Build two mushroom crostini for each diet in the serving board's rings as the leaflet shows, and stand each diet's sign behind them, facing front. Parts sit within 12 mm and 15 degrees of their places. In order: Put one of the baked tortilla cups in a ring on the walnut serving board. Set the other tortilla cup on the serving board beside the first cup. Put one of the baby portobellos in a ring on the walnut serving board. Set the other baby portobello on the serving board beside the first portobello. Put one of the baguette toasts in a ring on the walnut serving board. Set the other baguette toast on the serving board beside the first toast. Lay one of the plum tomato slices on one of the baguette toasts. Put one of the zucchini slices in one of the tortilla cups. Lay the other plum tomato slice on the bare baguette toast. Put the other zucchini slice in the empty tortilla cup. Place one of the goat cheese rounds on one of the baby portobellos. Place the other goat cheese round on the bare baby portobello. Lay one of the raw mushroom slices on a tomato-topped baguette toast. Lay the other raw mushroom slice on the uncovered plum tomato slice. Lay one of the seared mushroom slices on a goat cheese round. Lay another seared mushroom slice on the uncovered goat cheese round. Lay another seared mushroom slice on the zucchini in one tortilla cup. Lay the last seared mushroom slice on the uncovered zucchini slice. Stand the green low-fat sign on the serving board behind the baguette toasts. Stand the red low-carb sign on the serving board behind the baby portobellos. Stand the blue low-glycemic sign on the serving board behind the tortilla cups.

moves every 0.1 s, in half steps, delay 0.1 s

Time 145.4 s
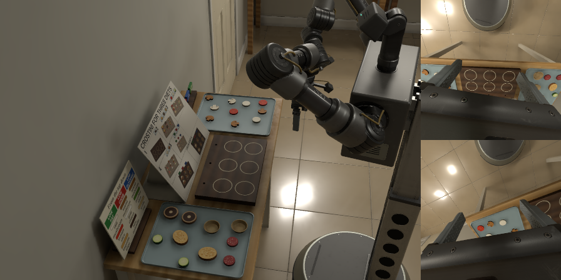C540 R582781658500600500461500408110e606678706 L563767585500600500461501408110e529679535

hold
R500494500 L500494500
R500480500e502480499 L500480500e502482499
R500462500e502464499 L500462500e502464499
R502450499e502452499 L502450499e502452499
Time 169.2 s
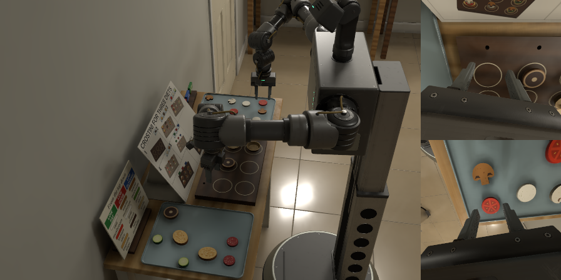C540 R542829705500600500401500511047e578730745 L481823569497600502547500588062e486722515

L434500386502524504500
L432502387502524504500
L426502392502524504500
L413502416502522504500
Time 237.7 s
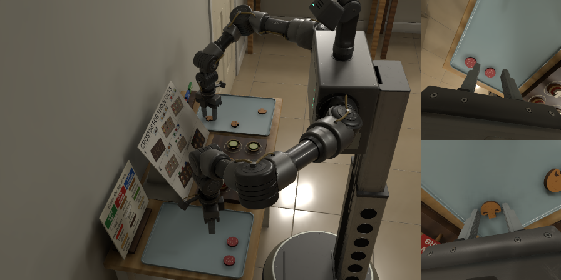C540 R479836680500600500580500440044e521732709 L482807500500600500487500599042e515713455

hold
hold
R500498500
R500478500
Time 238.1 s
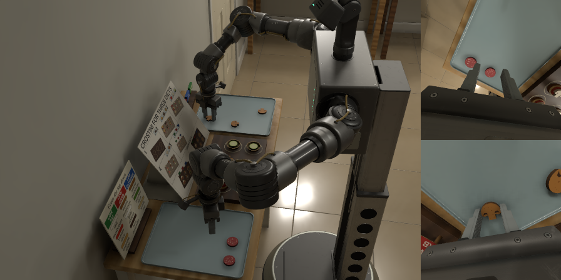C540 R479836680500600500580500440037e521732709 L482807500500600500487500599042e515713455

R502452495500494500500
R512424476500478500500
R526414449500458500500
R540434415500442500500e487446478
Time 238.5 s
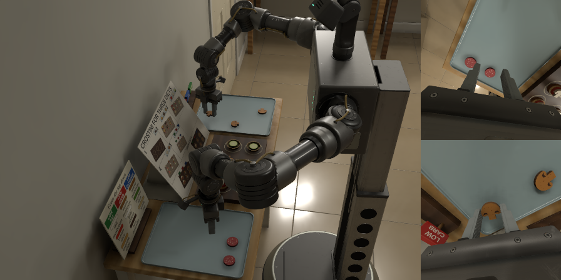C540 R482823675500600500588500452036e521724711 L482807500500600500487500599042e515713455

R552468389502432499500e470466457
R559492376502426499500e459488436
R557496373500422500500e455488429
R561504373499418498500
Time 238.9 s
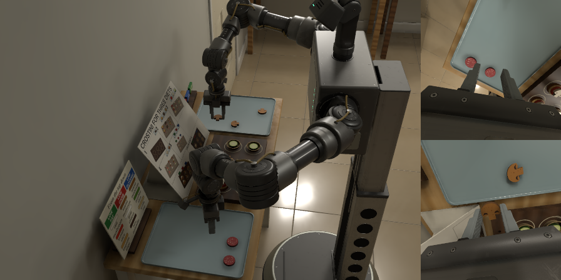C540 R492819652499600501600501501036e514719699 L482807500500600500487500599042e515713455

R560496374499414498500
R561500376499414498500
R561498371500414500500
R559498372500418500500e467500371
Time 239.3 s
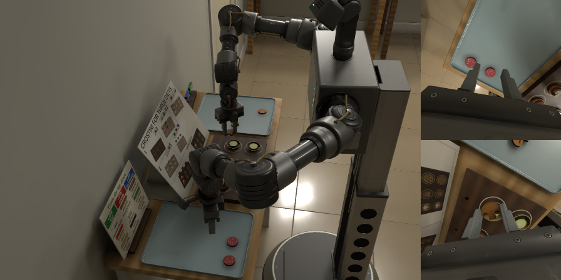C540 R504819626500600500582500558036e505719678 L482807500500600500487500599042e515713455

R558498375500420500500e475498369
R554500385499426498500e485498373
R552504393499432498500
R541516417499444498500
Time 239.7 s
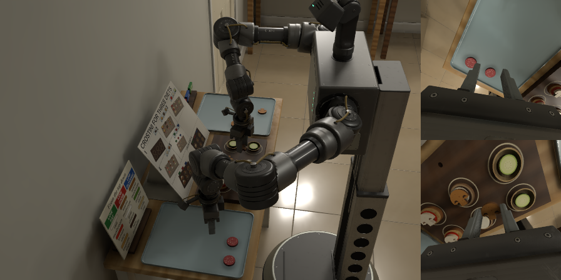C540 R515819602500600501541499591036e501718653 L482807500500600500487500599042e515713455

R530526440500454500500
R513532469498474501500
R505530488498490501500
R500518500
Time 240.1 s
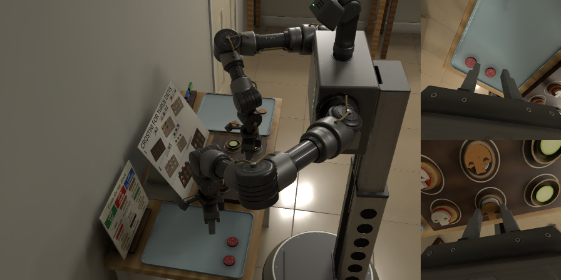C540 R519825594500600500521500598036e501724643 L482807500500600500487500599042e515713455

hold
R499500503
hold
hold
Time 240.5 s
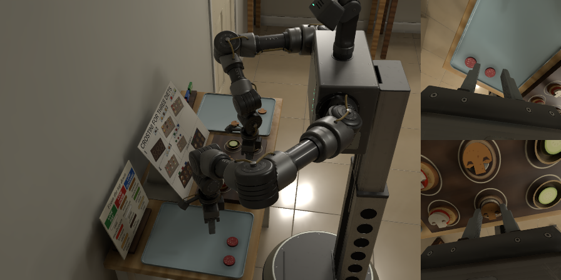C540 R519825594500600500521500598036e501724643 L482807500500600500487500599042e515713455

R500500500500500500509
hold
hold
hold
hold
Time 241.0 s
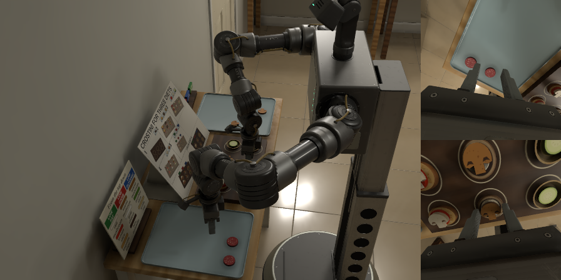C540 R519825594500600500521500598045e501724643 L482807500500600500487500599042e515713455

hold
R502490504
R501470506
R505460531500500500496
R511464571
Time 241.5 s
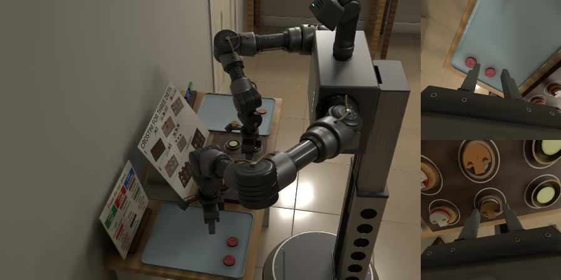C540 R519822595500600500521500598045e501721645 L482807500500600500487500599042e515713455

R515478606500498500500e502472593
R519492627
R519500631500496500500
R521502631
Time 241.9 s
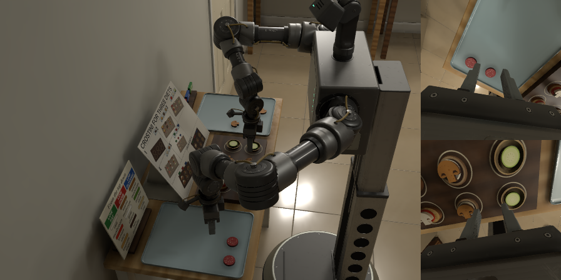C540 R522818616499600500520500598041e503717667 L482807500500600500487500599042e515713455

R522500628502496499500
R521502631e547498642
R521502631502496499500e562498646
R521502631500496500500e579502644
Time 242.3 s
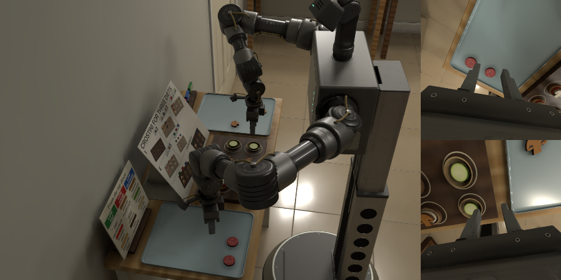C540 R527818642500600500517500598041e512718695 L482807500500600500487500599042e515713455

R523500631e598502646
R529502629500498500500e622520649
R536504625502496499500e638528641
R541508622e645522620
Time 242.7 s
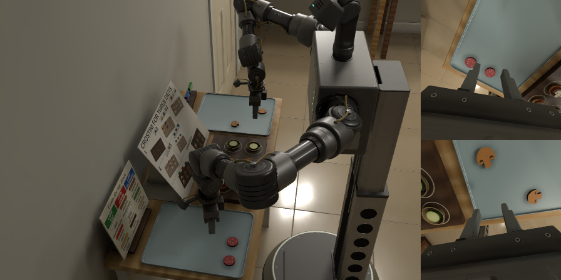C540 R532819668500600500515500599041e536721725 L482807500500600500487500599042e515713455

R538520606502498499500
R531540580500498500500e607540562 Le500498500
R520548548e570546537
R508544525e535538516
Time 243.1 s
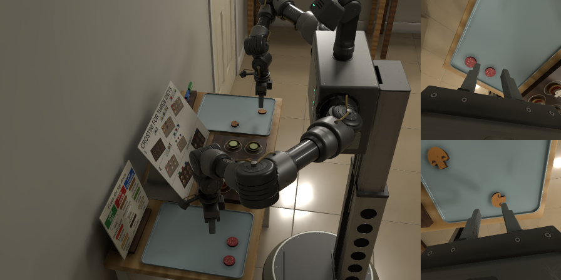C540 R539824688500600500513500599041e558728739 L482807500500600500487500599042e515713455

R501530506
hold
R499502498
hold
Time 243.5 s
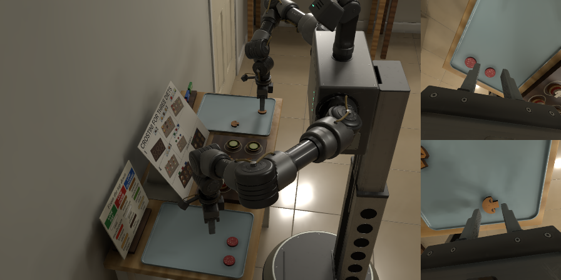C540 R540829689500600500513500599041e559730739 L482807500500600500487500599042e515713455

hold
R501518502500498500500
R500534500
R500536500
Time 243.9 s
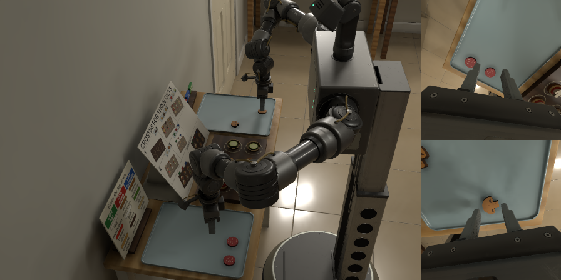C540 R540832690500600500512500599041e559732739 L482807500500600500487500599042e515713455

R500524500500500500491
R500512500
R502504499
hold
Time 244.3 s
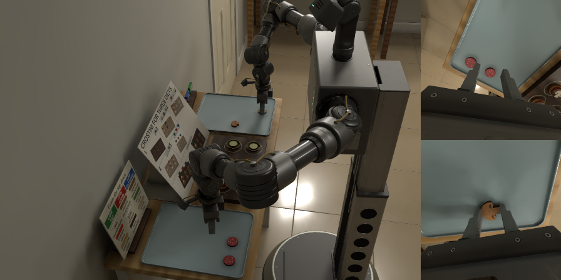C540 R540836690500600500512500599034e558734738 L482807500500600500487500599042e515713455

R500498500
R499478498500502500500
R495454489500508500500
R478438460500528500500
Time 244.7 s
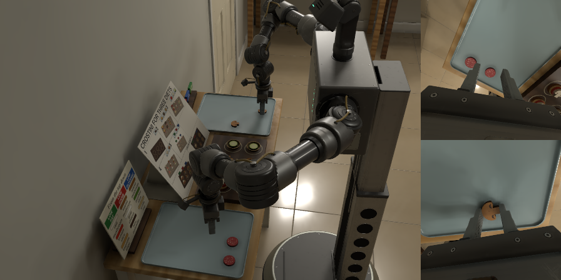C540 R540833689500600500513500599033e558732739 L482807500500600500487500599042e515713455

R459438427500550500500e404460452
R442458397500568500500e365466418 Le500498500
R432480382500580500500
R431494376502588499500
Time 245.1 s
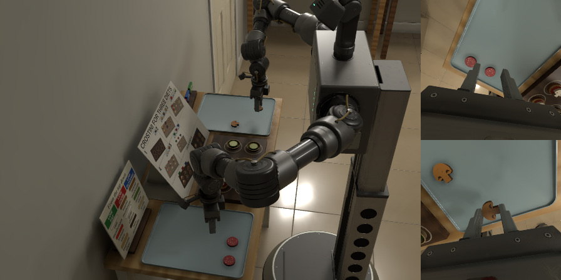C540 R531823674500600500548500588033e535726724 L482807500500600500487500599042e515712456

R432494378500592500500
R434494377500596500500
R435494380498594501500e422496380
R434496383498590501500e435496385 Le501508497
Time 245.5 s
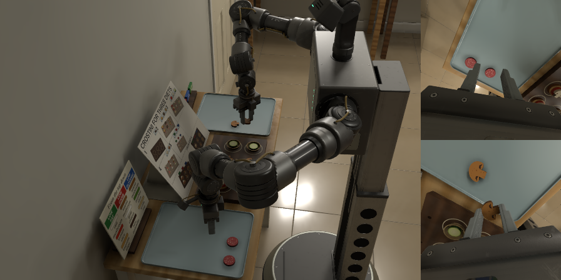C540 R517822649500600501591500542033e514725699 L482807500500600500487500599042e515712456

R440500394498582501500
R453512416500572500500
R467522438498558501500
R482532469498534501500
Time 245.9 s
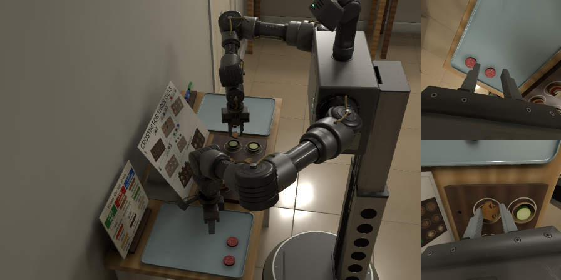C540 R506823629501600501599500489033e506728682 L482807500500600500487500599042e515713455

R493530490
R501520502
hold
R500500500
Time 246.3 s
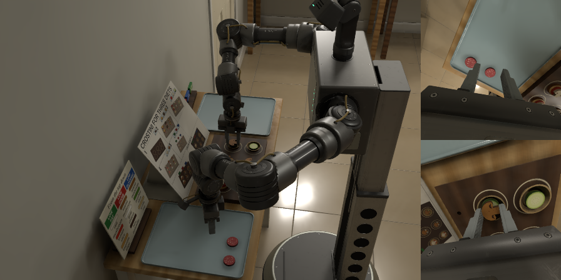C540 R504828627500600500598500479033e506732681 L482807500500600500487500599042e515713455

hold
hold
R500500500500500500508
hold
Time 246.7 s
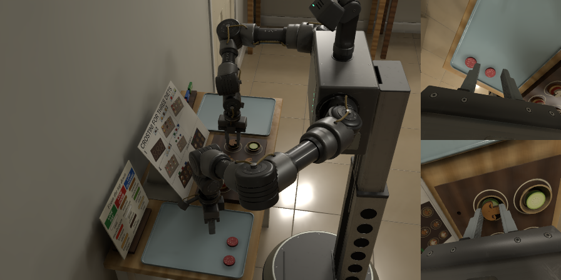C540 R504828627500600500598500479033e506732681 L482807500500600500487500599042e515713455

hold
hold
R501490502
R500472504
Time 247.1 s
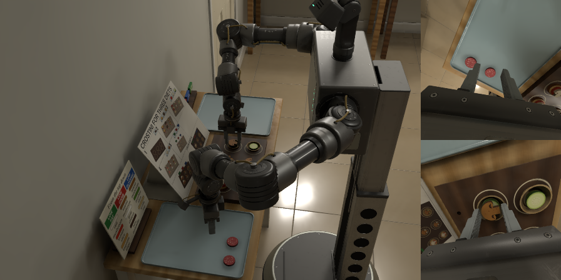C540 R504828627500600500598500479041e506731681 L482807500500600500487500599042e515713455

R502462526500496500500
R505466563500492500500e521462559 Le500502500
R508480597500490500500
R509492616500488500500
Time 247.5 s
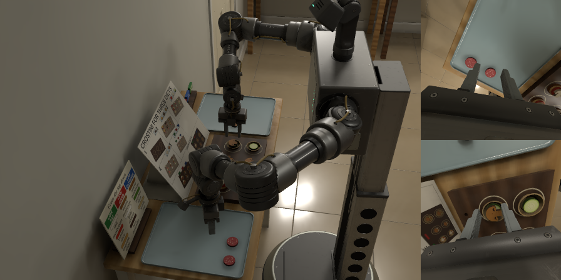C540 R505821637500600500599500483041e510725691 L482807500500600500487500599042e515714455

R512502622500486500500
R511506620500486500500
R508514606502486499500
R506526584502488499500
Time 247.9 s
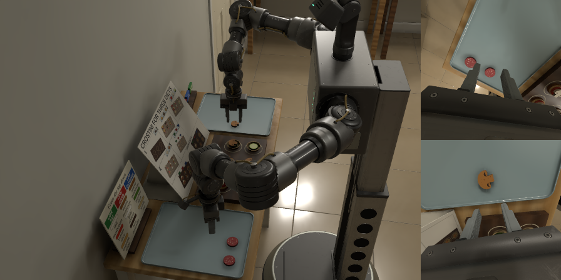C540 R507822661500600500600500493041e523725712 L482807500500600500487500599042e515714455

R505534554502490499500e529514535
R503536528500494500500
R500526509
hold
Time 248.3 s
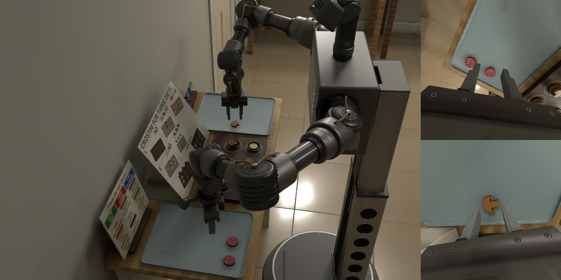C540 R508829668500600500600500498041e527729717 L482807500500600500487500599042e515714455

R500502500
hold
hold
R502518499
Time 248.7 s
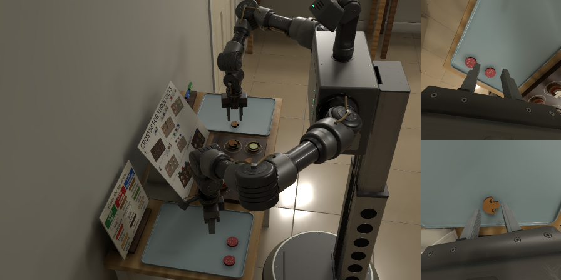C540 R508829668500600500600500498041e527729717 L482807500500600500487500599042e515714455

R501534497
R502536499
R500526500500500500491
hold
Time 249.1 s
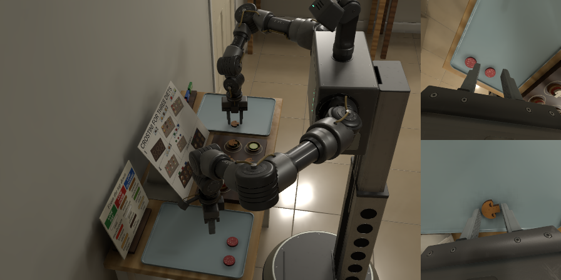C540 R508835668500600500600500498041e526733716 L482807500500600500487500599042e515714455

R500504500
hold
R500496500
R499478498
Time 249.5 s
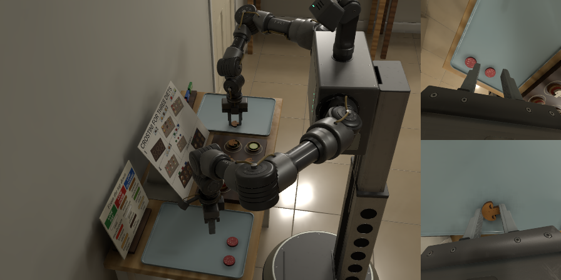C540 R508836668500600500600500498033e526734716 L482807500500600500487500599042e515714455

R501456493500502500500
R512436471500504500500
R523430444500508500500e471452470 Le500498500
R533446410500510500500
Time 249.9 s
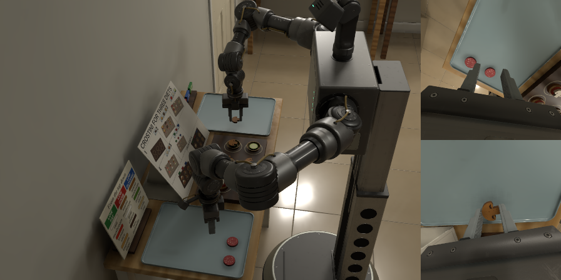C540 R510825663500600500600500495033e524726714 L482807500500600500487500599042e515714455

R541474390502512499500
R546494378502512499500
R546498378500512500500
R544502391500512500500e444508380 Le500502500
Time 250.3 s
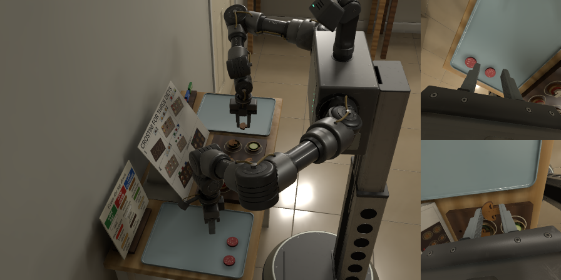C540 R518821640500600501599500487033e510726693 L482807500500600500487500599042e515714455

R541506403497512499500e454508386
R531516424500510500500e472518409 Le502498499
R522526446500508500500e483534435
R511530472e493534468
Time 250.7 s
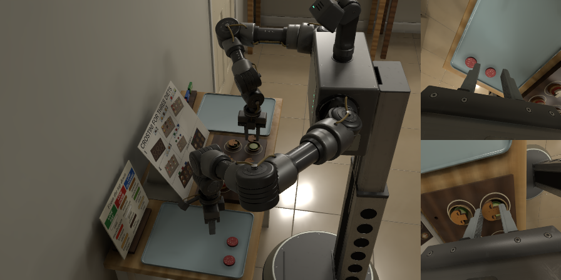C540 R525824623500600501598501480033e503730673 L482807500500600500487500599042e515713455

R504530494e500530491
R499516503e502512499
R501506502
hold
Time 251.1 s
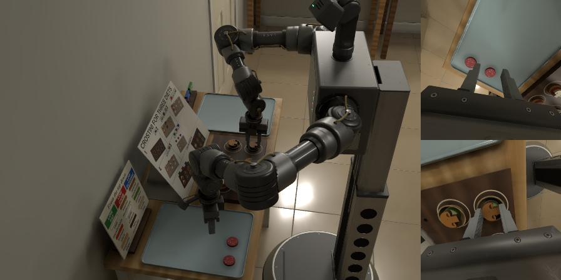C540 R525828622500600501598500479033e503734672 L482807500500600500487500599042e515713455

hold
hold
R498500501500500500509
hold
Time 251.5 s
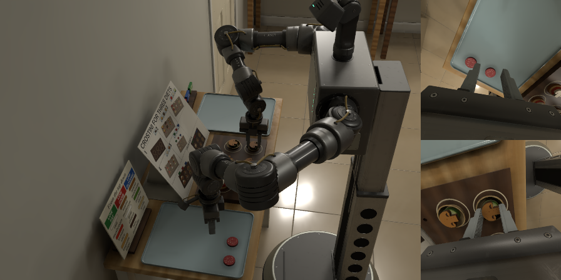C540 R525828622500600501598500479033e503734672 L482807500500600500487500599042e515713455

hold
hold
hold
hold
R499488503
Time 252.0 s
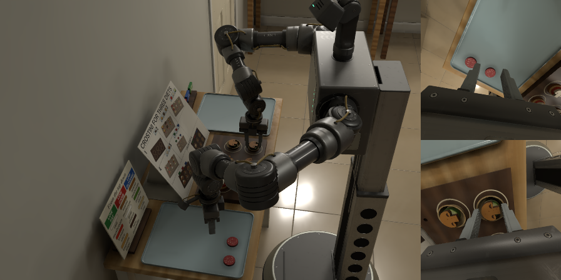C540 R525828622500600501598500479042e503734672 L482807500500600500487500599042e515713455

R496468506497502499500
R481456530496506500515
R459460565492512502500
R438472596488518504500
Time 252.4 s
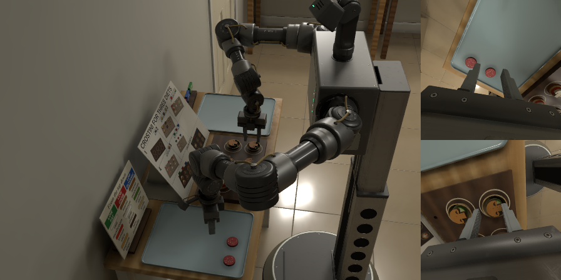C540 R521821628499600498597500475054e506727683 L482807499500600500487500599042e515713455

R429484612487520504500
R424490616487522504500
R423492615485524505500e592494630
R422490613484526508500e596496615
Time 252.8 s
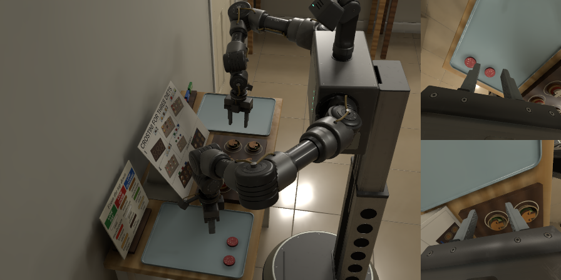C540 R506818651495599488592500461057e523725712 L482807500500600500487500599042e515713455

R422490613484528508500e592500595
R424492612485528510500e582502575
R421490616483528511500e575500561
R420488616484528513500
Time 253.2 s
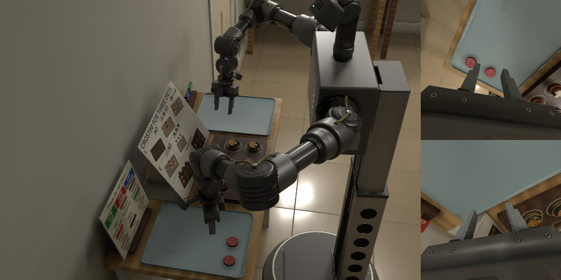C540 R491816674486597479583500444057e540725728 L482807500500600500487500599042e515713455

R421490616486528512500
R421490616487528513500
R421490614488528513500
R420490616488526513500
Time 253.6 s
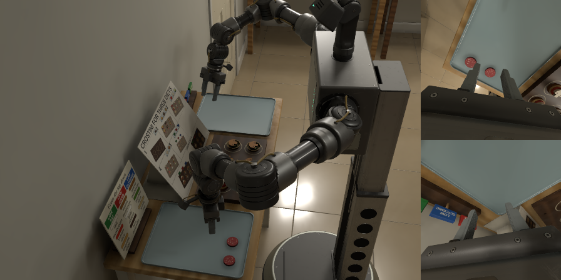C540 R475814697473593473571500429057e548727734 L482807500500600500487500599042e515713455

R422490613490524512500
R427492608490524512500
R434496591493520513500e479510488
R450504570496516509500e477510485
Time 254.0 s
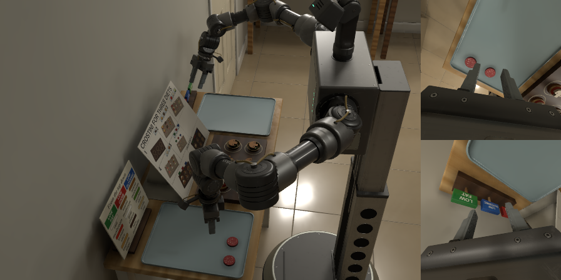C540 R461813719462588472559499419057e546730733 L482807500500600500487500599042e515713455

R466510544498510505500
R483514520499506503500
R495510507
hold
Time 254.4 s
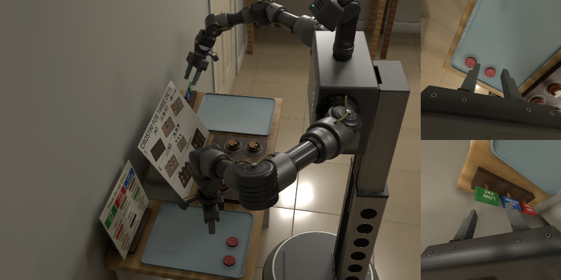C540 R456815726458587473555500416057e543732731 L482807500500600500487500599042e515713455

hold
hold
R499500498
hold
R499500498
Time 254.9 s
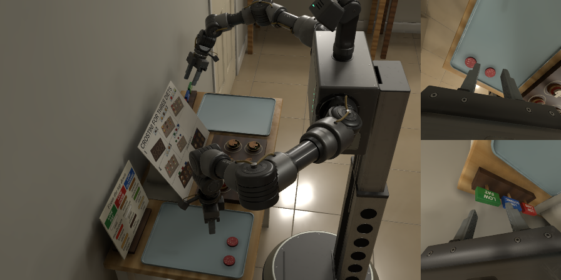C540 R456815726458587473554500416057e543732731 L482807500500600500487500599042e515713455

R499500498
hold
hold
hold
R495522498
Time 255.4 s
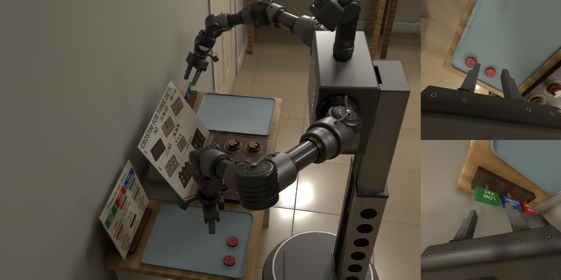C540 R456815725458587473554500416057e543732730 L482807500500600500487500599042e515713455

R492542497
R495546498
R496530502500500500460
R500516500500500500460
